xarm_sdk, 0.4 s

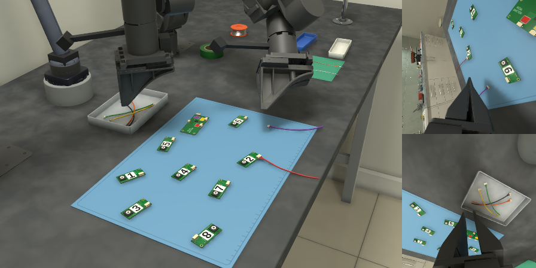R 196 -58 68, 2 1 -100, -66 75 -1, 18. L 427 59 57, 39 -73 -56, -33 45 -83, 0. Camera 683 -654 468, -40 74 -54, 88 47 -1
right.set_servo_cartesian([195.5, -57.8, 67.9, -179.6, 0.9, -139.0])
right.set_gripper_position(202)
left.set_servo_cartesian([427.3, 58.8, 56.7, -124.1, -4.0, -149.5])
left.set_gripper_position(0)

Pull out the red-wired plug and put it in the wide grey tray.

right.set_servo_cartesian([257.7, -73.4, 62.5, -178.2, 3.0, -153.9])
right.set_gripper_position(196)
left.set_servo_cartesian([427.4, 58.6, 56.7, -124.1, -4.0, -149.3])
